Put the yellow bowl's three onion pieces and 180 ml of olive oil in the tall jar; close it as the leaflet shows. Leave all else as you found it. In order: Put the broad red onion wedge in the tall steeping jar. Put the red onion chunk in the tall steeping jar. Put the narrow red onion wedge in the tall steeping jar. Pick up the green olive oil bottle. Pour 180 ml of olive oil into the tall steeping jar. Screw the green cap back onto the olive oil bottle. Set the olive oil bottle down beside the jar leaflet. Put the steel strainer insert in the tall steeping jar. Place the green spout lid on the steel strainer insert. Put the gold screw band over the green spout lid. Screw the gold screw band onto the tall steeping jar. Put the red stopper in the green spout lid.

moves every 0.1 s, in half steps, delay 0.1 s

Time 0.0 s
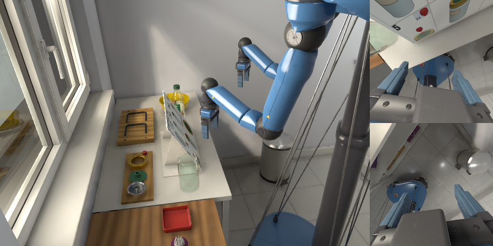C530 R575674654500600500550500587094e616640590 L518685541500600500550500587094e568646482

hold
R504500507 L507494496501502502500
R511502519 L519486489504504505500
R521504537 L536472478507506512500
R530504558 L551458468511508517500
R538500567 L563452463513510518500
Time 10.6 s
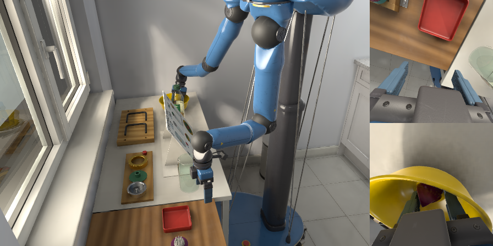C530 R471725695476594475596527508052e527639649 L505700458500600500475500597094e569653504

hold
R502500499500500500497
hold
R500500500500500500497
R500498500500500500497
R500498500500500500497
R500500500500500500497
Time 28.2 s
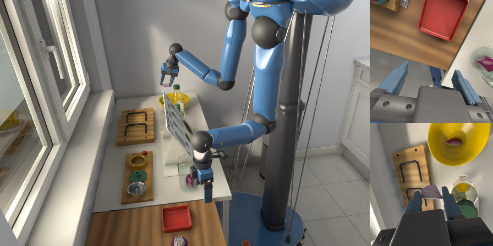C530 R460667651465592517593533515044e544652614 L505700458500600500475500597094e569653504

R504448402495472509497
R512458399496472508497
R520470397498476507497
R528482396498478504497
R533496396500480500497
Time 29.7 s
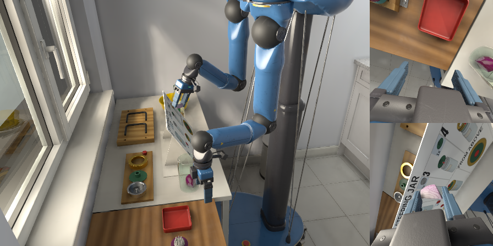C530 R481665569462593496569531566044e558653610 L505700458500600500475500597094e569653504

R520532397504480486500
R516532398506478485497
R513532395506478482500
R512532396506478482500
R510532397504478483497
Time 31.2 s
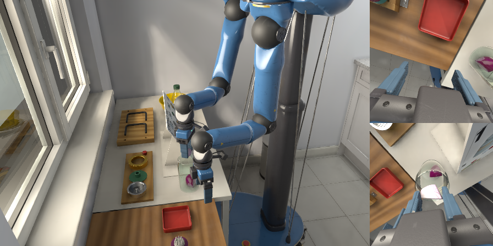C530 R490686502500600500534500594044e531641569 L505700458500600500475500597094e569653504

R498512501
R498526501
R501540502500500500497
R501546502
R501542502500500500497
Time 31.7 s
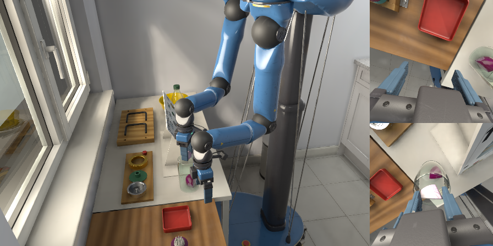C530 R490691502500600500534500594044e532641570 L505700458500600500475500597094e569653504

R500530500500500500510
R500514500500500500505
hold
R500500500
hold
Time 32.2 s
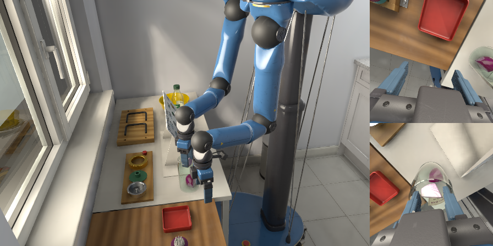C530 R490698502500600500534500594054e532641570 L505700458500600500475500597094e569653504

hold
hold
hold
hold
R500482500
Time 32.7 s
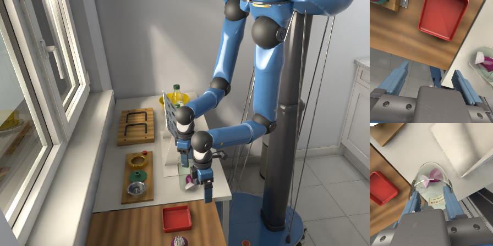C530 R490698502500600500534500594049e532641570 L505700458500600500475500597094e569653504

R501464502
R500454506
R497452515498500501500
R492458538496500508500
R490464563496500514493
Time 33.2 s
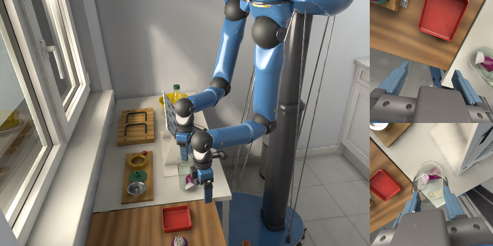C530 R490689504499600499534501594049e532642571 L505700458500600500475500597094e569653504

R487464584496500517500
R485460594494498518500
R483458598494498518500
R481458599495500519500
R483460598495500519500
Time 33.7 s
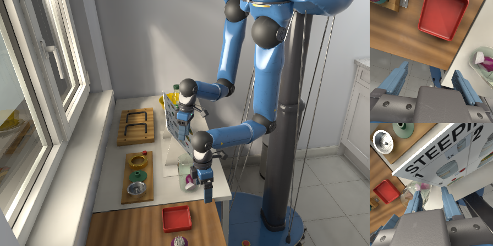C530 R486678526484598494532511594042e541650589 L505700458500600500475500597094e569653504

R483460598495500519500
R481458599495500519500
R480460600495500519500
R478462602496498517500
R478464602497498515500
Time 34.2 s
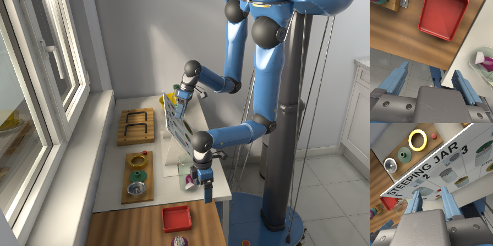C530 R482666554466593488529522593042e552653606 L505700458500600500475500597094e569653504

R475468601499500514500
R473472601500500513500
R471476603502498509500
R470480604505496506500
R464486603
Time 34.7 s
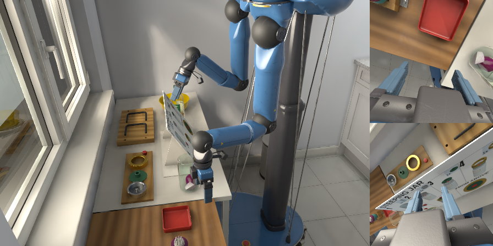C530 R475657582456589485524527593042e562653611 L505700458500600500475500597094e569653504

R460492604507498502500
R461502606510496497500
R464512606512496493500
R470522604511496491500
R475530604509496489500
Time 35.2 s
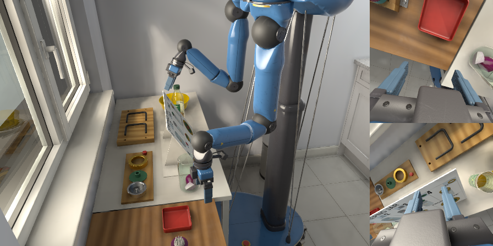C530 R466656611458590490521521596042e553653609 L505700458500600500475500597094e569653504

R484536605508496488500
R488544601508496488500
R493550600507496486500
R497554599506496485500
R502560595506496485500
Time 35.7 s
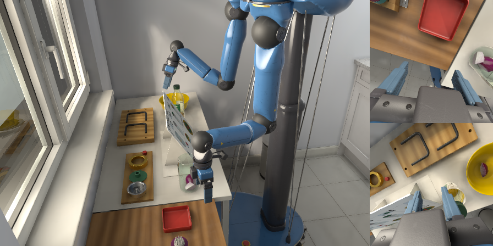C530 R462667639468595494518512598042e543652614 L505700458500600500475500597094e569653504

R505562593506496485500
R507564593506494485500
R509566592506494485500
R511566590504496483500
R511566590506496482500
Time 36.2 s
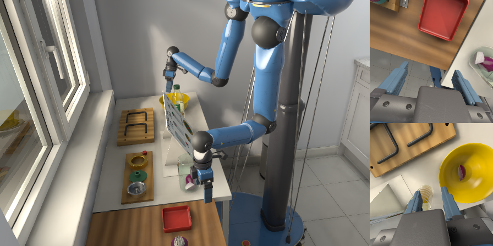C530 R464684664483598496514506599042e536650622 L505700458500600500475500597094e569653504

R509566589507496484500
R509566586506496485500
R509566573503496487500
R508564556502496490500
R504554530503498495500
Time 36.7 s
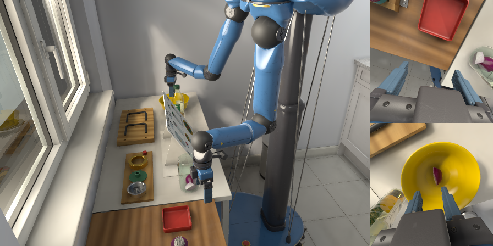C530 R467702687498600499511502599042e528645634 L504700458500600500475500597094e569653504

R501540510
R500522500
hold
R500500500
hold
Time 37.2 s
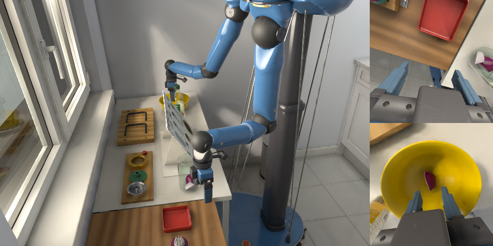C530 R468712691500600500510500599042e526643637 L505700458500600500475500597094e569653504

hold
hold
R500514500
R499530498
R499542498
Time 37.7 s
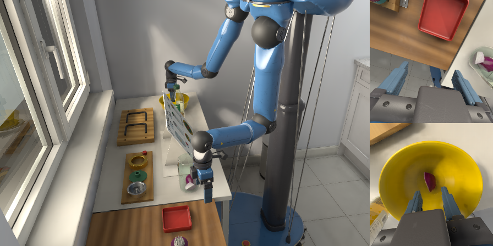C530 R468714691500600500510500599042e525643637 L505700458500600500475500597094e569653504

R499552498
R500552500
R500546500
R502540499
R500530500
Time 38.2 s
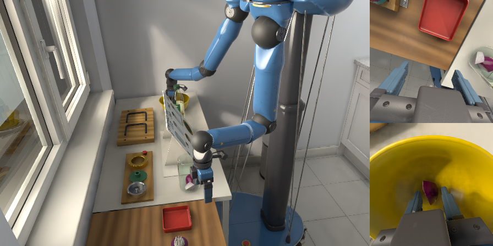C530 R467728691500600500510500599042e523641640 L505700458500600500475500597094e569653504

R500516500
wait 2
R500498500500500500497
R500500500500500500497
hold
R500500500500500500497
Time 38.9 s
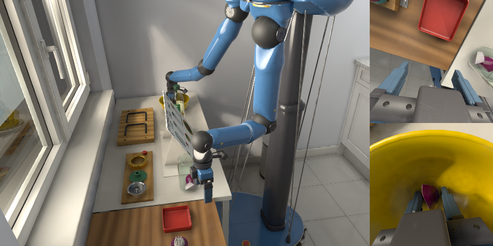C530 R467731691500600500510500599042e521640641 L505700458500600500475500597094e569653504

R500498500500500500497
R500498500500500500497
hold
R500500500500500500497
hold
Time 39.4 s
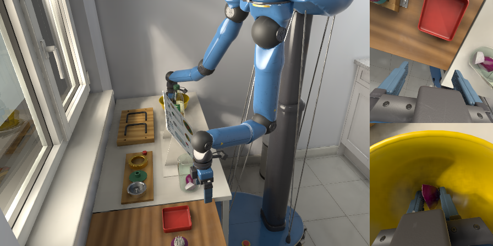C530 R467731691500600500510500599033e521640641 L505700458500600500475500597094e569653504

R500500500500500500497
hold
R500500500500500500497
R500500500500500500497
R500500500500500500497
R500500500500500500497
R500498500500500500497
R500498500500500500497
R502500499500500500497
R502500499500500500497
R501496502500500500497
R500482500500500500497
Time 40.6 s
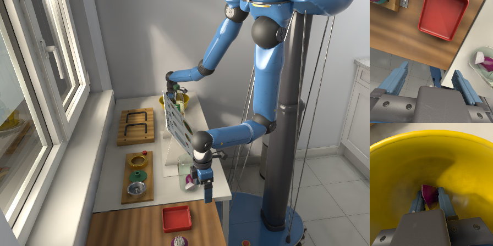C530 R467731691500600500510500599031e521640641 L505700458500600500475500597094e569653504

R499466496500498500497
R490444479500492506497
R478428461500486513497
R471422443500478518500
R466422432500474521497
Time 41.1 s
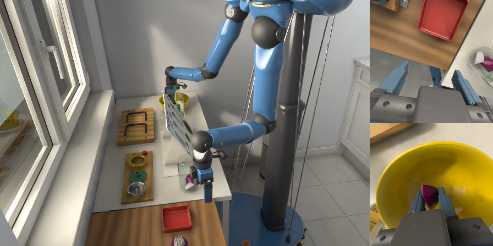C530 R465719687495600500505500600031e526645634 L504700458500600500475500597094e569653504

R464424429500472521497
R462424427500472521497
R462422427501472523497
R464422426501472523497
R465424425500472521497
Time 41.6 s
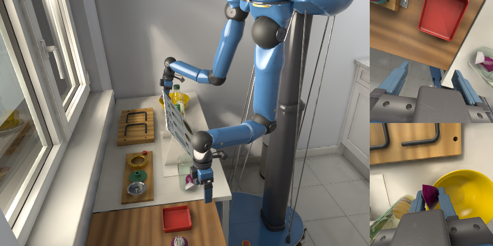C530 R455697667475597498479497598031e535650623 L505700458500600500475500597094e569653504

R466424422500470521497
R472428419502470522497
R479430416504470520497
R485434411505470519497
R493440407507470518497
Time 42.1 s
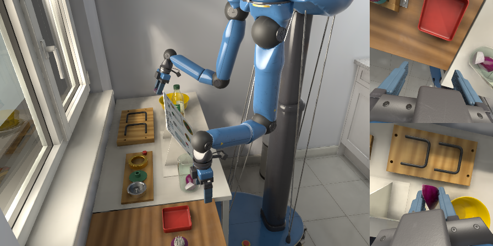C530 R447676645458590491454487588031e538651617 L505700458500600500475500597094e569653504

R501446405509468516497
R510452403510468515497
R517458402512470514497
R521464401513472513497
R529472400516472510497
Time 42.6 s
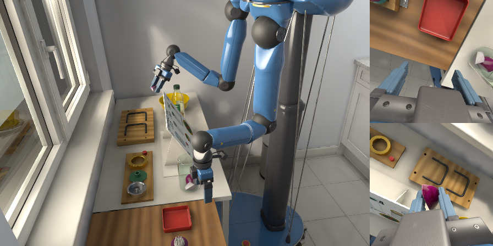C530 R447662619448584485433471569031e545653611 L505700458500600500475500597094e569653504

R536478402516472507497
R541484403518474506497
R545492405518476506497
R547496403518476506497
R545498405518476503497
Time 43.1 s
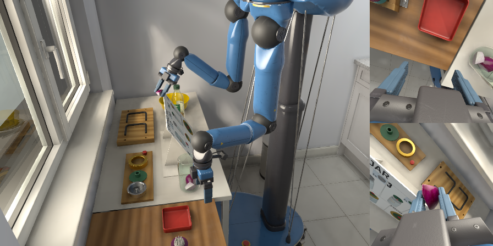C530 R457656591446583487422456544031e554653608 L505700458500600500475500597094e569653504

R547502403517478499497
R544508403516478497497
R543512402516478494497
R543518402515480493497
R540522401514480491497
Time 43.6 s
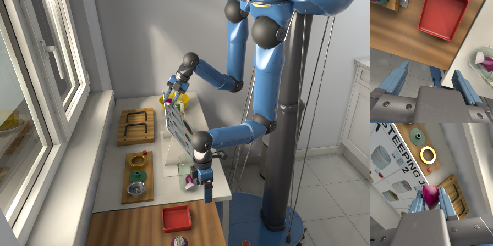C530 R470658564449585490415451518031e554653607 L505700458500600500475500597094e569653504

R537528401513480487497
R534534404511484483497
R532540405510486478497
R528548406509486474497
R527552407507488471497
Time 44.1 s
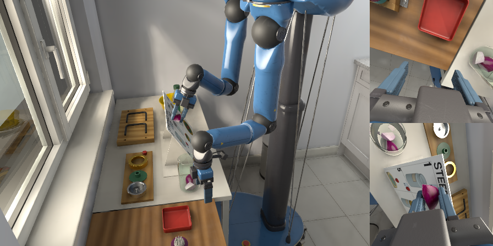C530 R480666536462592494408462497031e545652595 L505700458500600500475500597094e569653504

R525556409507490471497
R525556411507490471497
R523552415504492471497
R519546424504494473497
R514536442503494479497
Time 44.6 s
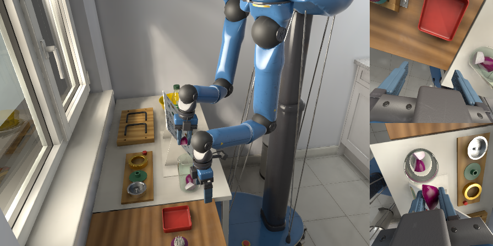C530 R487682511489599498402489486031e535645577 L505700458500600500475500597094e569653504

R510524463501496486497
R504510483499498493500
hold
hold
R498500501
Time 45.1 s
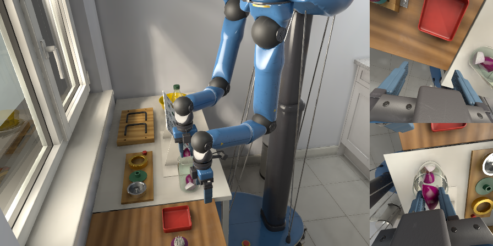C530 R489687502500600500402500482031e531640569 L505700458500600500475500597094e569653504

R500502500
R500510500
R502522499
R500534500
R501540502
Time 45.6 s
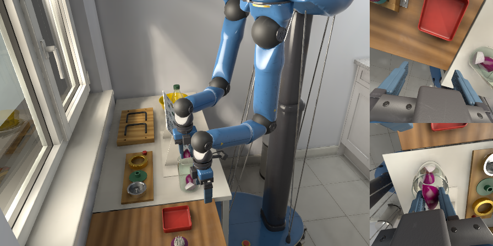C530 R489690502500600500402500482031e531641569 L505700458500600500475500597094e569653504

R500534500
R500526500500500500510
R500512500500500500506
R500502500
hold
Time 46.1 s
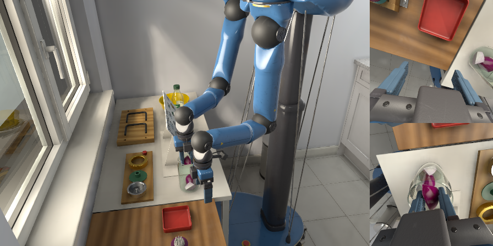C530 R489698502500600500402500482031e531641570 L505700458500600500475500597094e569653504

hold
hold
hold
hold
R500484500 L488494507500506500462
